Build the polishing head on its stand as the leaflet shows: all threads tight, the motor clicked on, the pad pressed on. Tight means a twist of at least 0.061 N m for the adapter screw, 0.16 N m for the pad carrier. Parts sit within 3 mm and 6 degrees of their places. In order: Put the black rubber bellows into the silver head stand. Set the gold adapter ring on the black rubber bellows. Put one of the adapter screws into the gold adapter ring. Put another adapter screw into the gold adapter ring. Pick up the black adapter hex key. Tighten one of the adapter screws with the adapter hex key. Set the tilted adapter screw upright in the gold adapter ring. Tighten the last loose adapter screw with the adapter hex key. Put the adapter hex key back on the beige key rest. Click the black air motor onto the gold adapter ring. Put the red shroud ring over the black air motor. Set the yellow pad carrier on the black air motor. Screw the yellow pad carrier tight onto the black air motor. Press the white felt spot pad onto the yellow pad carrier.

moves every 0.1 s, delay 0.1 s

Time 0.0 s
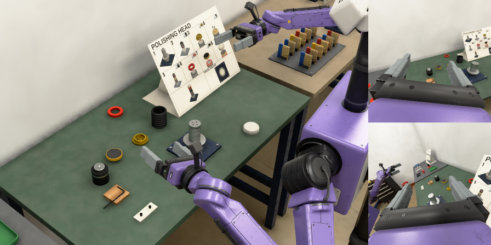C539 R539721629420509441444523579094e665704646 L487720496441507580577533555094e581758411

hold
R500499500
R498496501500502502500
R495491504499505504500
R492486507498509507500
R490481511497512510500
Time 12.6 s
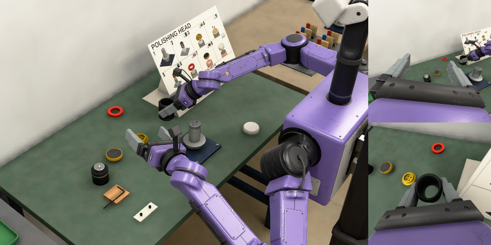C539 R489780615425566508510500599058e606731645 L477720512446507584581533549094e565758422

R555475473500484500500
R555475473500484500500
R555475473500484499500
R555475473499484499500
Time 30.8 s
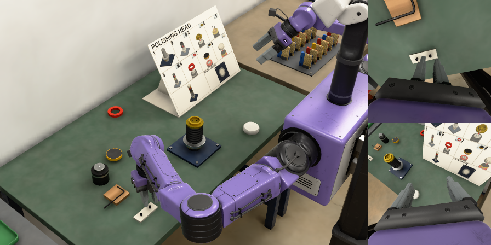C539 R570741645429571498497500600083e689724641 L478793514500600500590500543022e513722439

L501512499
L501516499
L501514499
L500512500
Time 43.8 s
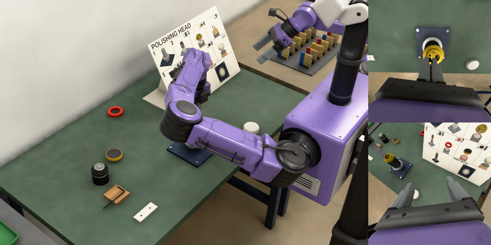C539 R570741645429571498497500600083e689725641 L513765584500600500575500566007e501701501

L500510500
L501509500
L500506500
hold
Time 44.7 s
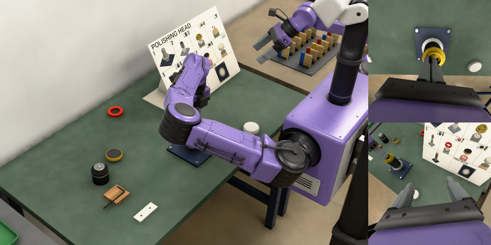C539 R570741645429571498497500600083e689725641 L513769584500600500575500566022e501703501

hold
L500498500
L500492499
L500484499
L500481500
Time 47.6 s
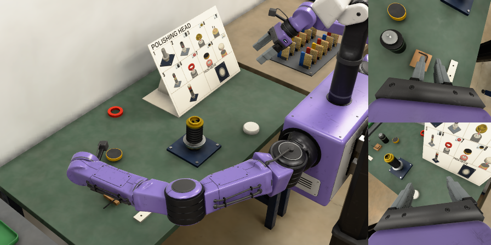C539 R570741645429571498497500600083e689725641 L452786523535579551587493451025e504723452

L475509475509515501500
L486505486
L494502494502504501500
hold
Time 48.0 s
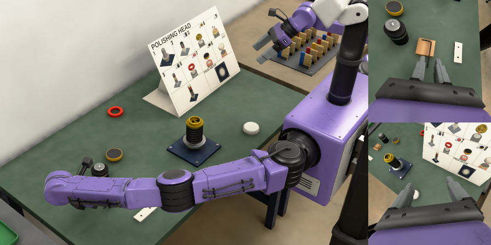C539 R570741645430571498497500600083e689725641 L444789515543574552578500437025e499727464

hold
hold
hold
L502508504
L505516507
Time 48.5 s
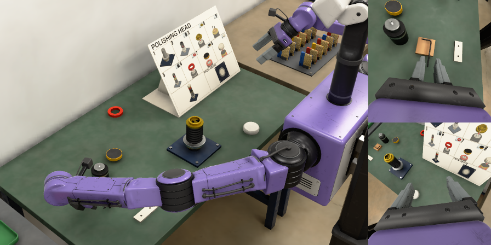C539 R570741645429571498497500600083e689725641 L444789515543574552577500437025e499727465

L507521509
L507521508
L506518507
L505516506
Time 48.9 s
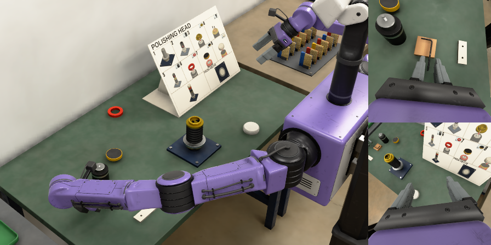C539 R570741645430571498497500600083e689725641 L446796518543574552577500436025e499730465

L503510504
hold
hold
hold
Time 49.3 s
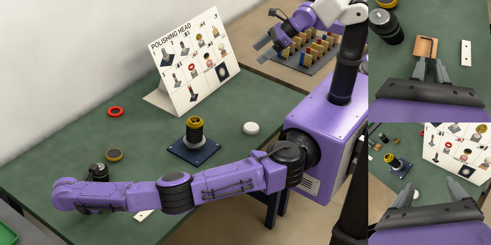C539 R570741645429571498497500600083e689725641 L447799519543574552577500436025e499731466

L500500500500500500475
hold
hold
hold
L501498500
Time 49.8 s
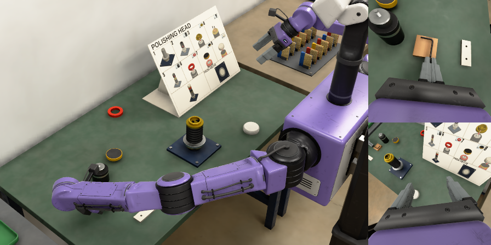C539 R570741645429571498497500600083e689725641 L447799519543574552577500436003e499731466

L501490500
R499500498499500500495 L502479501
R492500490495500499500 L508471506502500500500
R483500480490500498492 L517468515504500499500
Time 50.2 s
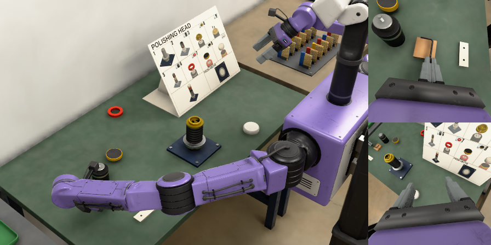C539 R569741644430571496497502600078e689724641 L448794519542574552577500437003e500728463

R472500466483501496500 L530466525507499498500
R463499456478501495492 L539464534509499496500
R457499448474501495500 L546462539510499496500
R455498445473501495491 L549461541511500496500
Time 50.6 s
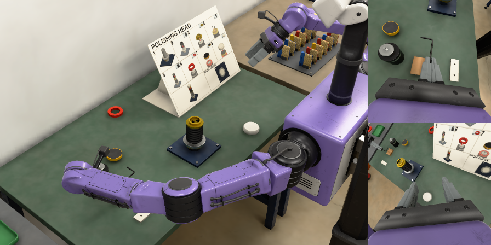C539 R558740631433572481499525597062e676720648 L459782529544568559578504438003e504725453

R454498444472501495500 L550460541512499496500
R454498445472501494492 L550460541512499495500
R453497445471502494500 L550460541512499495500
R453497445471502494492 L550461541512500495500
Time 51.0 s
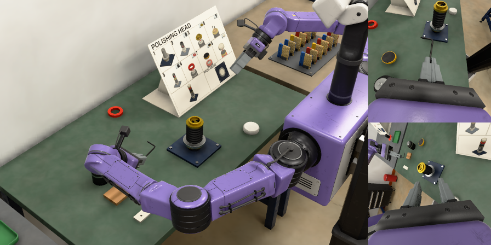C539 R543740612438567459503555584045e657716654 L476769543546558567579508439003e508724446

R453496445472502495500e442506505 L550460541512499496500
R454496446472501495492 L549460541512499496500
R456495447473501496500 L548461540511499496500
R458495451474502496497 L545464538511499496500
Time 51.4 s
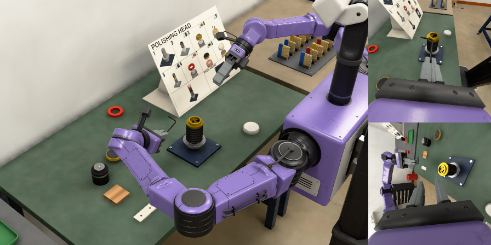C539 R529739596442557442508576565029e642717655 L491757556547548574580512441003e509723444

R465496460478502497500 L537470531509499497500
R474497471484501498500 L528477523507499498500
R485498484490501499500 L516486513
L508494506502500499500
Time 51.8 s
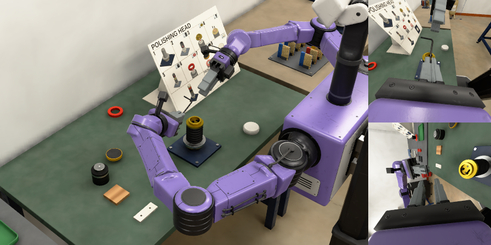C539 R517738583443544430513588545026e627721653 L503747566548539579581516443003e509723445

hold
hold
hold
R495503495
R490507489500499500500
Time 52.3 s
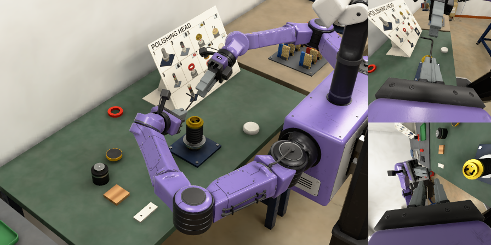C539 R517738582443542430513589543026e625723653 L504747566548538579581516443003e509722445

R486510484
R484511483
R486510483 L500500500
R488508485
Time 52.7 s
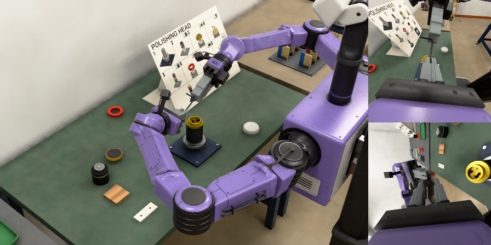C539 R512741577443542429513590543026e618724651 L504747566548538579581516443003e509722445

R493505490
hold
hold
hold
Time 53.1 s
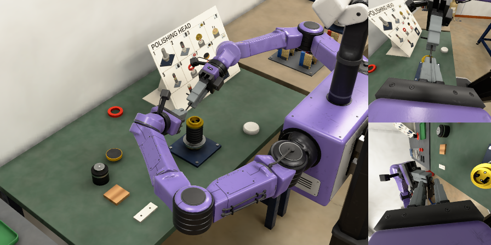C539 R509743573443542429513589543026e616724650 L504747567548538579581516443003e509722445

R500500500500500500475
hold
R500500500
hold
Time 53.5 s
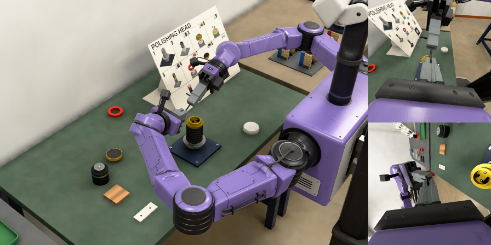C539 R509743573443542429513589543004e616724650 L504747566548538579581515443003e509722445

L501499501500500500522
hold
L500500500
hold
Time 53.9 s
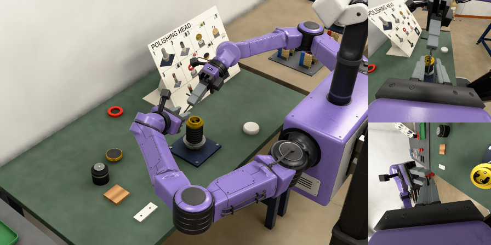C539 R509743573443542429513589543004e616724650 L504747567548538579581515443025e509722445

L498500498
L492500490
R501500500501499501500 L484500479
R501499501506496503500 L472500465
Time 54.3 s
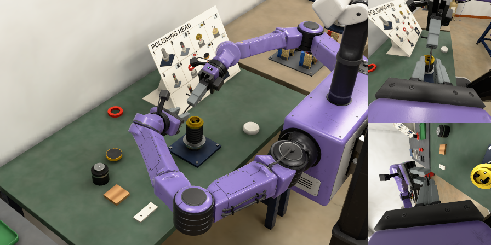C539 R509743573443542429513589543004e616724650 L502747565548538579581515443025e509722445

R502497501513491505500 L464500455
R502495503522484508500 L460500450
R503493504530478511500 L460500450
R504492506538471513500 L467499459
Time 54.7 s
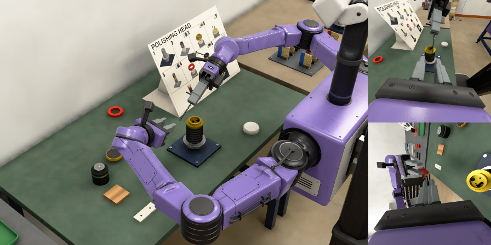C539 R510742574449550430501581558004e614721649 L491747550548538579581516444025e513724439

R505491508543465515500 L475499469
R505490510546459516500 L487499483500501500500
R505490511545455515500 L494500492
R505491512544452513500
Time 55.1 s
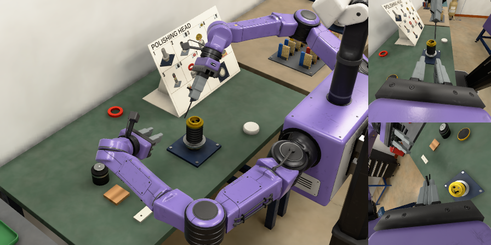C539 R512738577466577446452536580004e606706642 L483747540548538579581515443025e515724437

R505492512541449510500
R506493512538446506500
R506494512535444502500
R505495512532442501500
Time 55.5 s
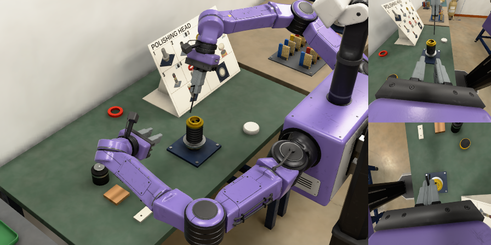C539 R513736581484594471410499544004e599694630 L482747540548538579581515443025e515724437

R504496512528440501500
R504498511522437501500
R504499510517436500500
R503501509512436500500
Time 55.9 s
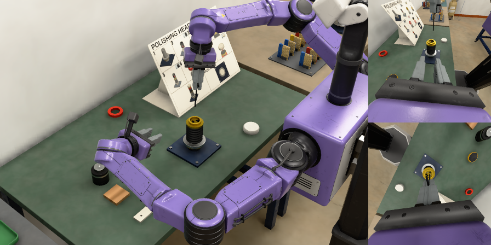C539 R515735585496600492404494472004e595687620 L482747540548538579581515443025e515724437

R502503508508438500500
R502506507505445499500
R501508506504454499500
R501511504502467499500
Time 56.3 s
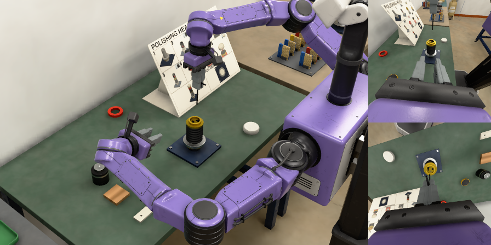C539 R515736587500600499442499419004e594687618 L482747540548538579581515443025e515724437

R501513502501479500500
R501511501501489500500
hold
hold
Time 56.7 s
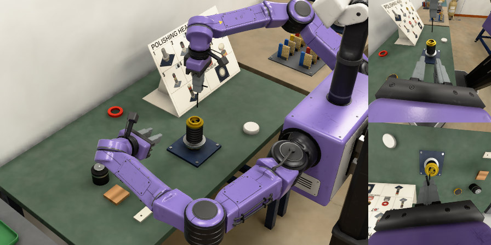C539 R516740588500600500459500409004e594688619 L482747540548538579581515443025e515724437

hold
hold
R501507500
R502515501499500500500
R502522501
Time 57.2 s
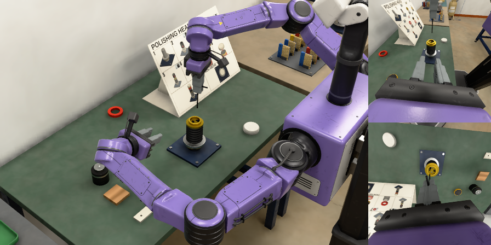C539 R516742588500600500459500409004e594689620 L482747540548538579581515443025e515724437

R502523501
R503522500
R503518500
R502512500
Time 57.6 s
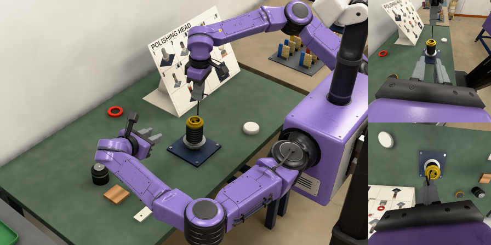C539 R517750588500600500459500409004e593692622 L482747540548538579581515443025e515724437

hold
hold
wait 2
R501501500
R501503500
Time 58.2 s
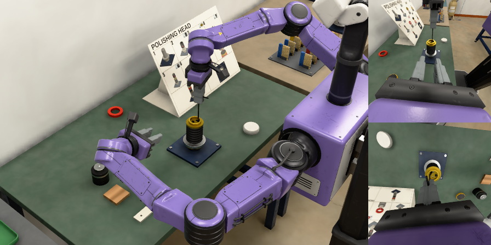C539 R517751588500600500459500409004e593693623 L482747540548538579581515443025e515724437

R501505500
R500505500
R500505500
R500505500
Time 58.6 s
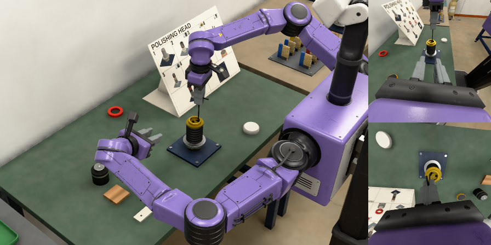C539 R517753588500600500459500409004e593693623 L482747540548538579581515443025e515724437

hold
R500503500
hold
R500501499
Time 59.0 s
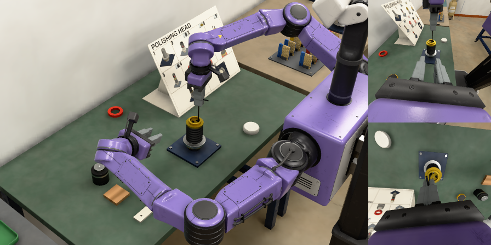C539 R517754588500600500459500409004e593694623 L482747540548538579581515443025e515724437

hold
R500500498
hold
R500500498
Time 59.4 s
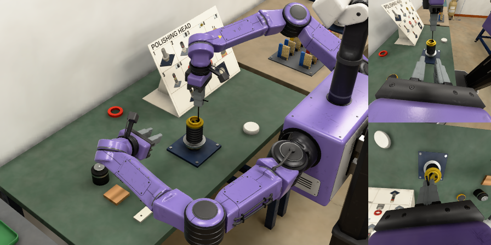C539 R517754588500600500459500409004e593694623 L482747540548538579581515443025e515724437

hold
R499499498
hold
hold
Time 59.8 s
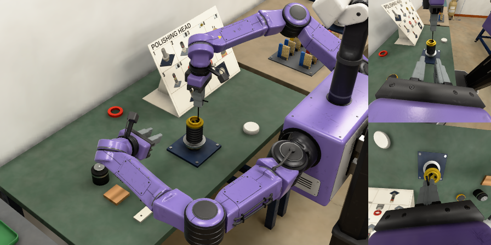C539 R516754587500600500459500409004e592694623 L482747540548538579581515443025e515724437

hold
R500500500
hold
hold
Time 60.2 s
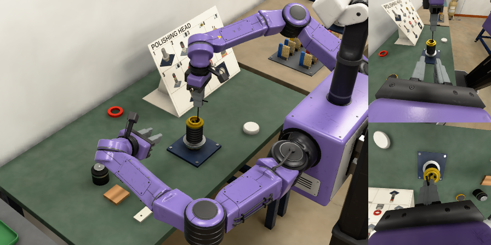C539 R516754587500600500459500409004e592694623 L482747540548538579581515443025e515724437

hold
R499500499
hold
R498500499
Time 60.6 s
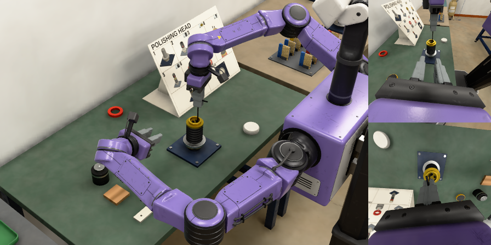C539 R516754587500600500459500409004e592694622 L482747540548538579581515443025e515724437

R498500499
R498500499
R498500499
hold
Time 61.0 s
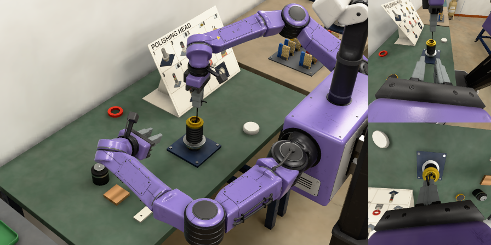C539 R515754586500600500459500409004e592694622 L482747540548538579581515443025e515724437

R499500500
R499500500
R499499500
R500497500
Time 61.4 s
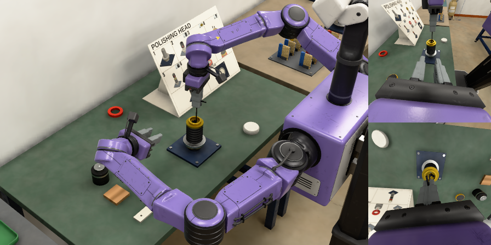C539 R515754586500600500459500409004e591694621 L482747540548538579581515443025e515724437

R501495500
R501494500
R501493499
R500494498
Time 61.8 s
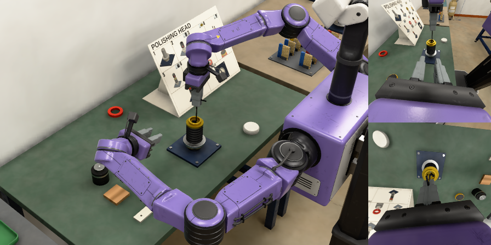C539 R515752586500600500459500409004e592693621 L482747540548538579581515443025e515724437

R499495495
R498497494
R497499493
R497500494
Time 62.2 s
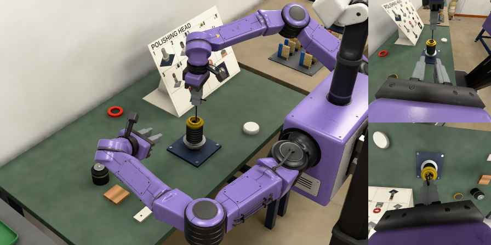C539 R515751585500600500459500409004e591693620 L482747540548538579581515443025e515724437

hold
hold
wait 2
R502501500
R502502500
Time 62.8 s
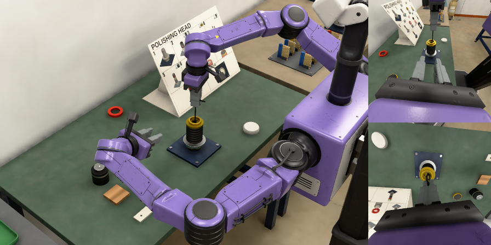C539 R514751584500600500459500409004e590693619 L482747540548538579581515443025e515724437

R502504500
R502505500
hold
R501503501
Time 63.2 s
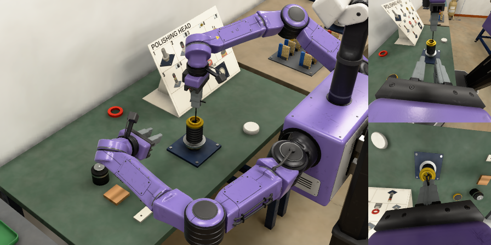C539 R514752584500600500459500409004e590693620 L482747540548538579581515443025e515724437

hold
R499501502
R499500502
R499500503
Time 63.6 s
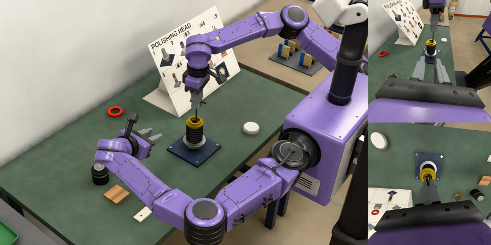C539 R515753584500600500459500409004e590694620 L482747540548538579581515443025e515724437

hold
R500500503
R499500503
R499500503
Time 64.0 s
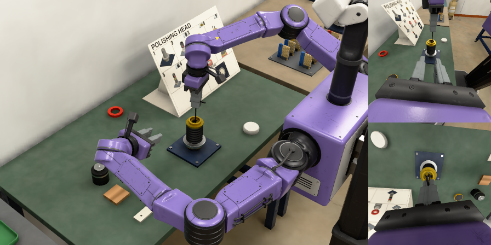C539 R514753585500600500459500409004e590694620 L482747540548538579581515443025e515724437

R499500503
hold
R500499502
hold
